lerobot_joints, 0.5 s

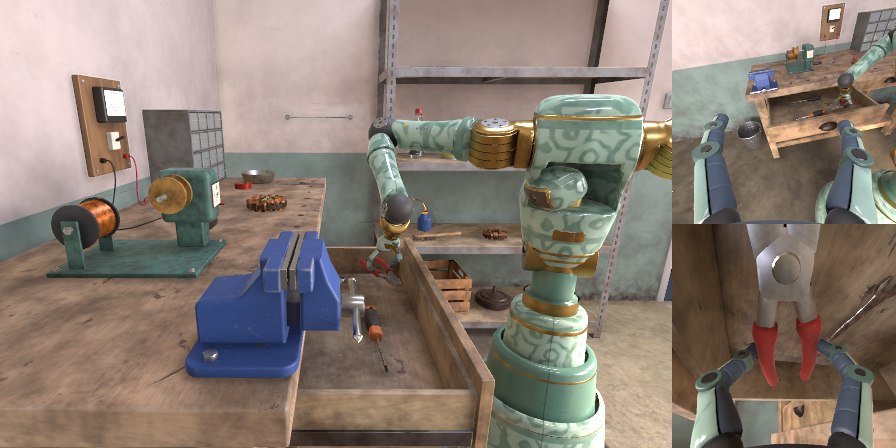R joints 76 111 -115 134 -123 75 -96, 112 -392 801, -25 -24 -94, 62 -78 3, 42, tips 0 -24 96, 0 29 97. L joints 47 33 11 125 -71 88 -111, 331 123 1152, 21 -96 -21, -97 -18 -17, 83, tips 0 50 96, 0 -49 97. Torso joints 338. Camera 992 -191 1162, -90 -33 -27, -34 94 0
{"right_j1.pos": 76.5, "right_j2.pos": 111.3, "right_j3.pos": -114.9, "right_j4.pos": 134.1, "right_j5.pos": -122.5, "right_j6.pos": 75.3, "right_j7.pos": -96.4, "right_grip.pos": 51, "right_thumb_x.pos": 0.0, "right_thumb_y.pos": -23.8, "right_thumb_z.pos": 95.7, "right_index_x.pos": 0.0, "right_index_y.pos": 29.5, "right_index_z.pos": 96.6, "left_j1.pos": 46.9, "left_j2.pos": 33.2, "left_j3.pos": 10.9, "left_j4.pos": 125.0, "left_j5.pos": -71.5, "left_j6.pos": 88.3, "left_j7.pos": -110.8, "left_grip.pos": 100, "left_thumb_x.pos": 0.0, "left_thumb_y.pos": 49.7, "left_thumb_z.pos": 96.4, "left_index_x.pos": 0.0, "left_index_y.pos": -49.4, "left_index_z.pos": 96.7, "t1.pos": 337.6}

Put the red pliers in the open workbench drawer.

{"right_j1.pos": 72.5, "right_j2.pos": 100.3, "right_j3.pos": -125.1, "right_j4.pos": 127.0, "right_j5.pos": -134.5, "right_j6.pos": 64.6, "right_j7.pos": -84.0, "right_grip.pos": 34, "right_thumb_x.pos": 0.0, "right_thumb_y.pos": 8.5, "right_thumb_z.pos": 79.3, "right_index_x.pos": 0.0, "right_index_y.pos": -17.6, "right_index_z.pos": 68.6, "left_j1.pos": 46.9, "left_j2.pos": 33.2, "left_j3.pos": 10.9, "left_j4.pos": 125.1, "left_j5.pos": -71.5, "left_j6.pos": 88.3, "left_j7.pos": -110.8, "left_grip.pos": 100, "left_thumb_x.pos": 0.0, "left_thumb_y.pos": 49.7, "left_thumb_z.pos": 96.4, "left_index_x.pos": 0.0, "left_index_y.pos": -49.4, "left_index_z.pos": 96.7, "t1.pos": 337.6}
